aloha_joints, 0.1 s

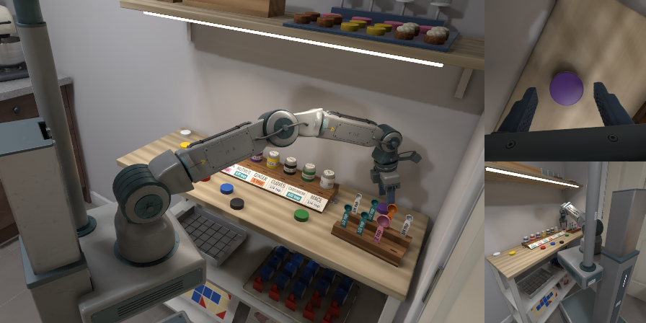R joints 3 68 -30 40 24 62 13, 799 -189 890, 21 -15 -97, -56 -83 1, 66. Torso joints 496. Base. Camera -134 -684 1544, 50 71 -50, 84 -55 6
[0.056, 1.194, -0.518, 0.698, 0.425, 1.075, 0.222, 0.60, 0.496, 0.000, 0.000, 0.000]

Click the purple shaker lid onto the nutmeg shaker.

[0.058, 1.223, -0.508, 0.713, 0.428, 1.031, 0.219, 0.60, 0.496, 0.000, 0.000, 0.000]
